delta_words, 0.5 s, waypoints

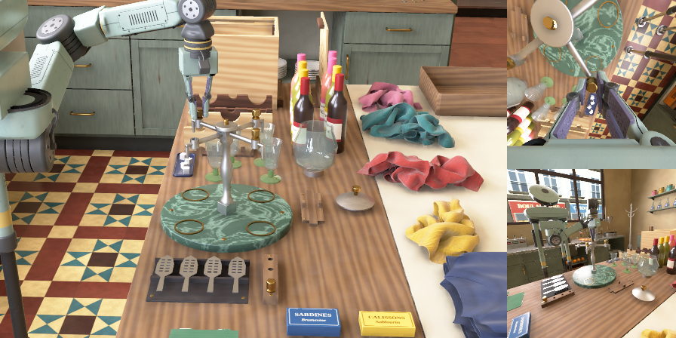R -120 602 1650, 0 100 0, -97 0 -24, 16. Base. Camera 858, 1 42 91, 100 -2 0

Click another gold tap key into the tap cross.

R right 1 up 4 near 1 tipaway 0 close 16 B500500500
